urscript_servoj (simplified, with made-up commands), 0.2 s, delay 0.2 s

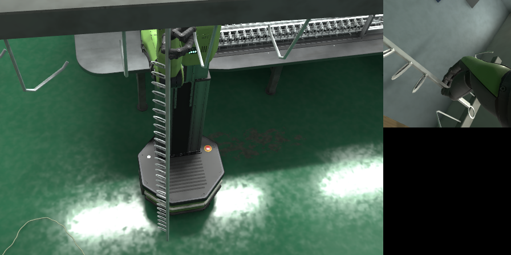R joints 106 0 92 -101 -95, 553 -200 1873, 79 -59 14, 60 80 0, 6, tips 16 37 124, 24 58 125, 7 58 125, -10 42 56. Torso joints 919. Camera 1369 -357 2783, -53 16 -83, 19 98 6
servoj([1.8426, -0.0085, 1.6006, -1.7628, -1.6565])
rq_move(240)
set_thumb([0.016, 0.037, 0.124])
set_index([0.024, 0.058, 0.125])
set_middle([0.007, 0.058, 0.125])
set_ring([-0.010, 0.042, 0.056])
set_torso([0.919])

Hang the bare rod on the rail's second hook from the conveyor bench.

servoj([1.8412, -0.0832, 1.5628, -1.7229, -1.6362])
rq_move(255)
set_thumb([0.017, 0.057, 0.116])
set_index([0.022, 0.046, 0.121])
set_middle([0.006, 0.047, 0.121])
set_ring([-0.010, 0.043, 0.056])
